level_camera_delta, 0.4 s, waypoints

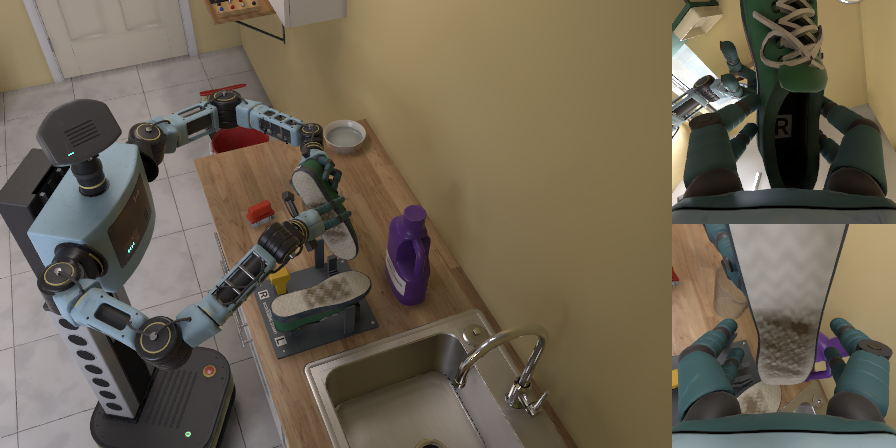R -20 1107 1025, 42 46 78, 80 -59 -9, 96, tips 19 -56 131, 19 56 131, -19 56 131, -19 -56 131. L -38 1074 1084, 9 -14 -99, 86 -49 15, 49, tips 19 35 130, 19 -31 131, -19 -39 131, -19 32 130. Base. Camera 2325, 1 74 67, 100 -1 0

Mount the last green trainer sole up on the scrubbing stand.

R501501502500500500489t500506500i500495500m500495500r500505500 L500499500500500500485t500479496i500536485m500537490r500467489 B500500500
